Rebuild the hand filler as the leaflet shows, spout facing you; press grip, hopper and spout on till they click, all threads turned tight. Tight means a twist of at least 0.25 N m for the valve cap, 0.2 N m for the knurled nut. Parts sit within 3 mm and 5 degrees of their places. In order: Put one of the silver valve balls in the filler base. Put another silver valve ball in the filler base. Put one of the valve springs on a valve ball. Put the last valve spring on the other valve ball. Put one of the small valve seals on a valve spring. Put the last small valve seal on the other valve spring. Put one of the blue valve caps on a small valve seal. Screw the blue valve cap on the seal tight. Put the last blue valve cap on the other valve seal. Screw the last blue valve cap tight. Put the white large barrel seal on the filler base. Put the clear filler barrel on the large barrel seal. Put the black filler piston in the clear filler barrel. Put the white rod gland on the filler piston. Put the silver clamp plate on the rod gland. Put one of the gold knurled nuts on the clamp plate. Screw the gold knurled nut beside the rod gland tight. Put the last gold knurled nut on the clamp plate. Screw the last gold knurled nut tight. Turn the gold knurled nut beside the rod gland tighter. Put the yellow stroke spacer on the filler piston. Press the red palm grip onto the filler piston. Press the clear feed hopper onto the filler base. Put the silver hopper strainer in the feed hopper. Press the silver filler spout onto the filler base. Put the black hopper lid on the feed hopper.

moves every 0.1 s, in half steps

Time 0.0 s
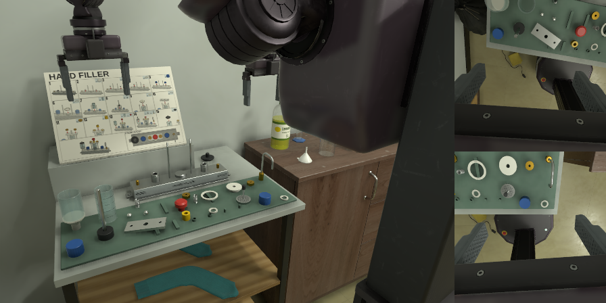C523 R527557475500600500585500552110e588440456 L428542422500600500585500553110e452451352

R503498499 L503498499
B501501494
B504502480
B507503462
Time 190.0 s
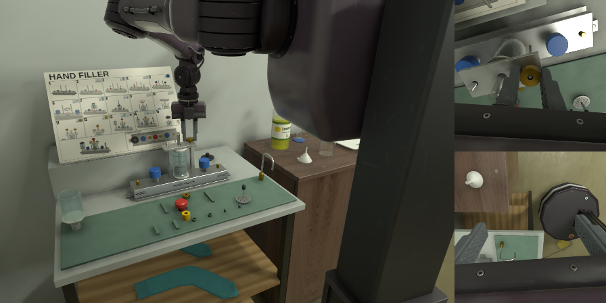C523 R607548500500600499554500416110e660465449 L469595494500600500600500502025e448497429

L499500497500610500500
L499500497500610500500
L499500497499608502500
L499500497500608500500
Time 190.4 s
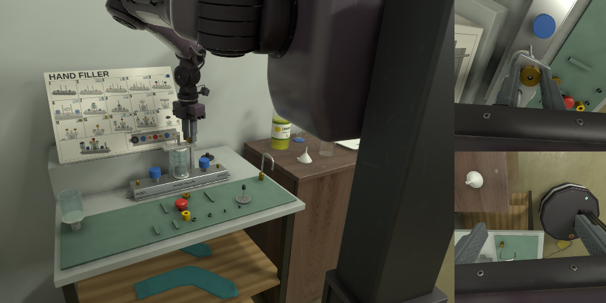C523 R607548500500600499554500416110e660465449 L469595494500600500568500427025e450492430

L499500497500610500500e505498503
L499500497502610501500
L499500497500610500500e506506506
L499500497500610500500e502510504
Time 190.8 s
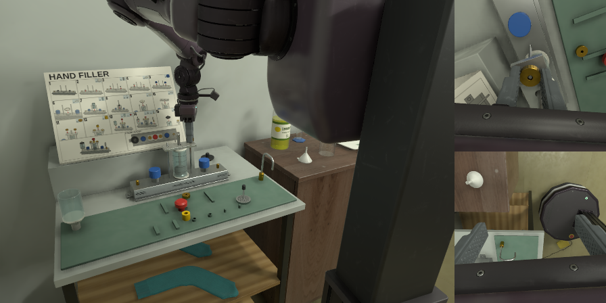C523 R607548500500600499554500416110e660465449 L469595494500600500491500400025e450491430

L499500497500610500500
L499500497500608500500e506504506
L499500497500608500500
L499500497500610500500e502500501
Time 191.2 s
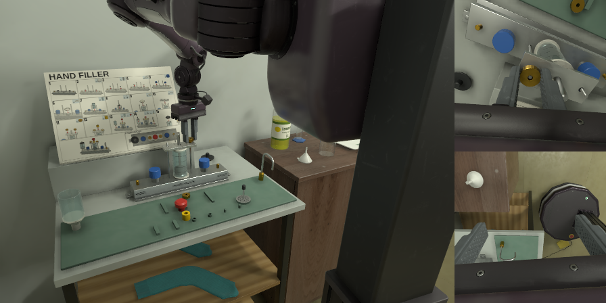C523 R607548500500600499554500416110e660465449 L469595494500600500420500439025e450490430

L499500497500610500500e502512504
L499500497500610500500
L499500497500610500500e503500502
L499500497500610500500e504508505
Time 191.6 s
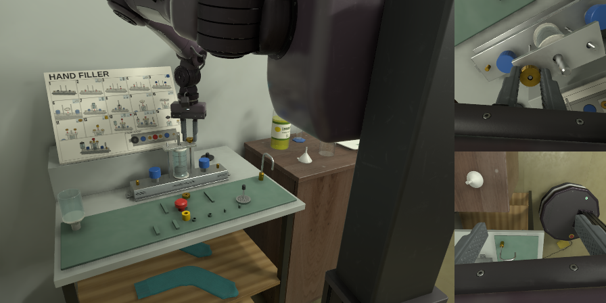C523 R607548500500600499554500416110e660465449 L469595494500600500402500519025e450490430

L499500497500610500500e504508505
L499500497500608500500e506506506
L499500497500608500500e506506506
L499500497500610500500
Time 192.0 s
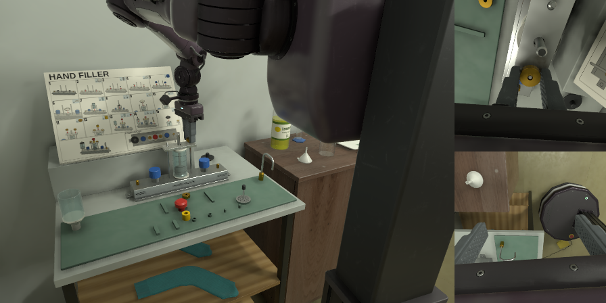C523 R607548500500600499554500416110e660465449 L469595494500600500448500586025e450491430

L499500497500610500510
L499500497500610500500
L499500497500602500500
L499500497500564500500
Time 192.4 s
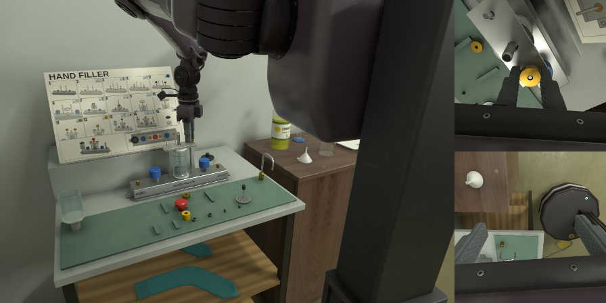C523 R607548500500600499554500416110e660465449 L469595494500600501527499596025e452486431

hold
hold
hold
L499498497500500500500
hold
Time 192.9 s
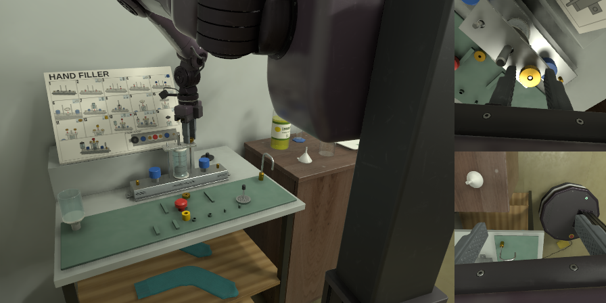C523 R607548500500600499554500416110e660465449 L469595494500600500536500593035e453485431

hold
L499498497500452500500
L499498497500406500500
L498500496500392500500
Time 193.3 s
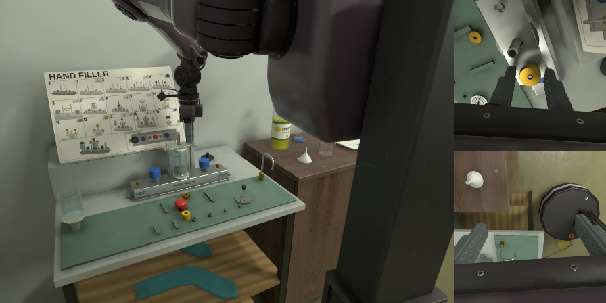C523 R607548500500600499554500416110e660465449 L469595494500600500492500600035e452488431

L498500496500392500500
L499500497500390500500
L499498497500390500500
L499498497502392501500
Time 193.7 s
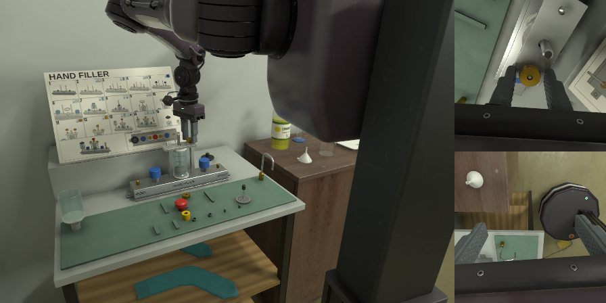C523 R607548500500600499554500416110e660465449 L469595494500600500420500561035e449494430

L501500496502392501500
L501500496500390500500
L499498497501390498500
L499498497500392500500e502512504
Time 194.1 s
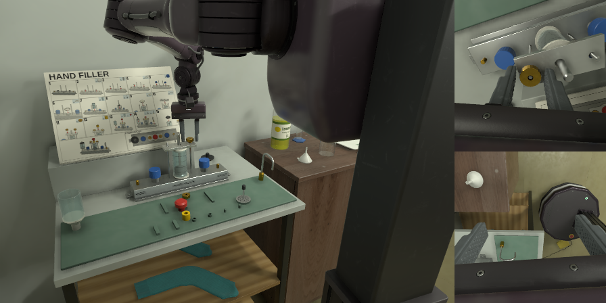C523 R607548500500600499554500416110e660465449 L469595494500600500402500482035e447500428

L499500497500390500500e506504506
L501498498502390501500e504502505
L501498498500390500500e506504506
L499498497500392500500e506502506
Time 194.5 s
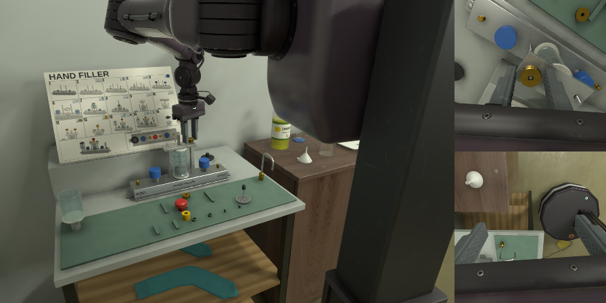C523 R607548500500600499554500416110e660465449 L469595494500600500448500415035e447500428

L499498497500392500500e506500506
Re494494506 L499500497500390500500e506498506
L499500497500390500500
L499498497500390500500e504504505
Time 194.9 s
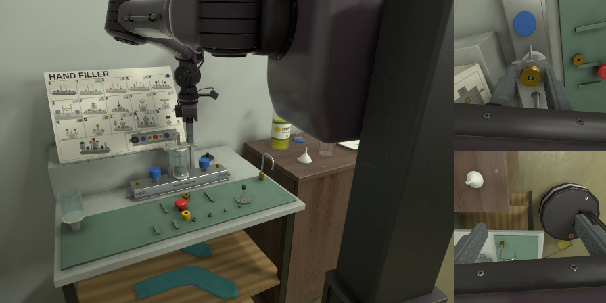C523 R607548500500600499554500416110e660465449 L469595494500600500529500404035e447501428

L499500497500390500500e504500508
L501498498502392501500e506498506
Re494492506 L499498497500392500500e504500505
Re492496504 L498500496501390498500e504500505
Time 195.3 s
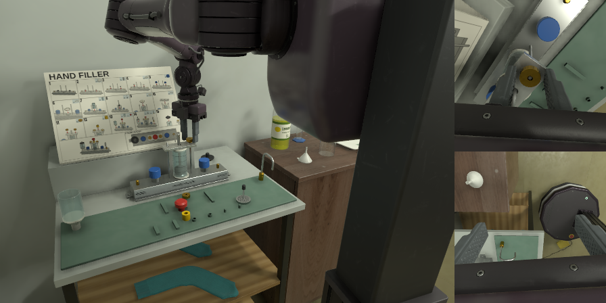C523 R607548500500600499554500416110e660465449 L469595495500600500590500457035e447500428

L499500497500390500500
Re494498506 L499498497500392500500e504502505
L499498497500392500486
L499496497500390500500
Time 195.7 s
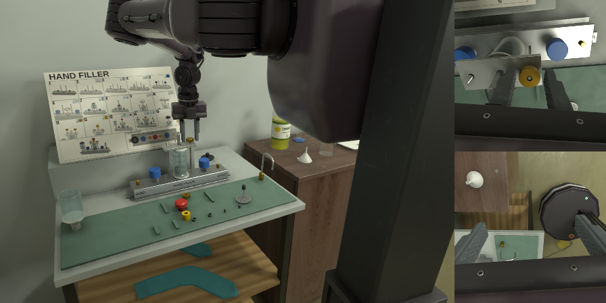C523 R607548500500600499554500416110e660465449 L469595495500600500592500538035e447501428

L499500494500398500500e501520498
L498500496502436501500
hold
hold
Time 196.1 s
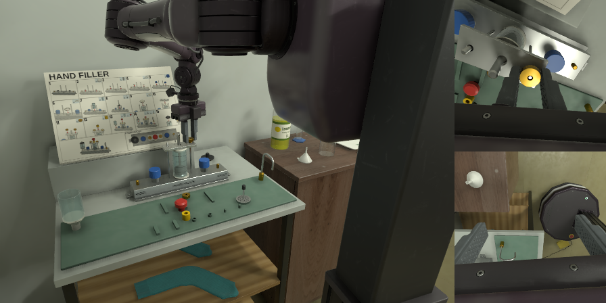C523 R607548500500600499554500416110e660465449 L469595494499600500571500570025e447503428

hold
L499500497501500498495
hold
hold
L499500497500546500500
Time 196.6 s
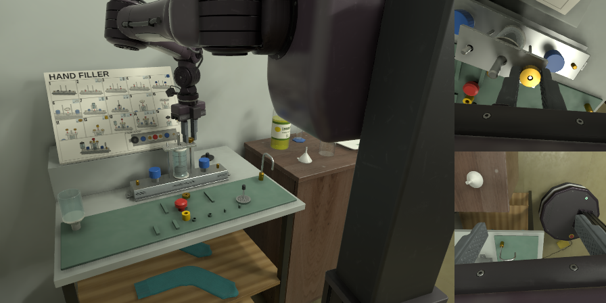C523 R607548500500600499554500416110e660465449 L469595494500600500571500570025e446503427

L501500498500594500500
L501500498500608500500e509480511
L499500497500608500500
L499500497500610500500e512474510
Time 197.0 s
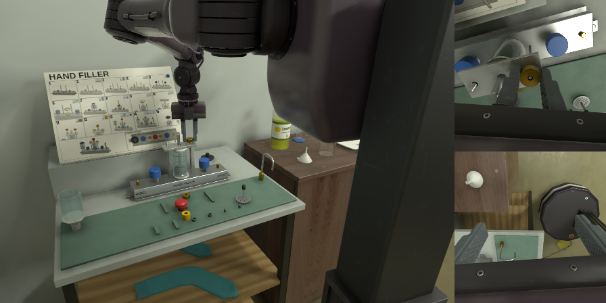C523 R607548500500600499554500416110e660465449 L469595494500600500600500502025e447499428

L499500497500610500500
L499500497499610502500
L499500497500610500500
L499500497500608500500e512474508
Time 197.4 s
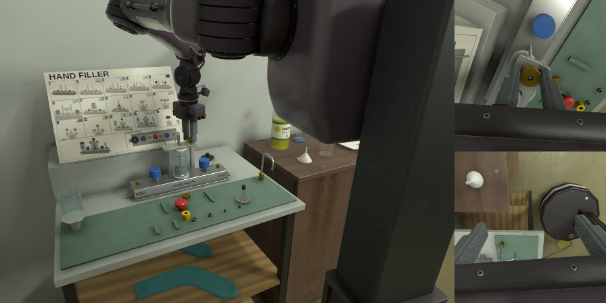C523 R607548500500600499554500416110e660465449 L469595494500600500568500426025e449494430

L499500497502608501500
L499500497502610501500e508488506
L499500497500610500500e506506506
L499500497500608500500
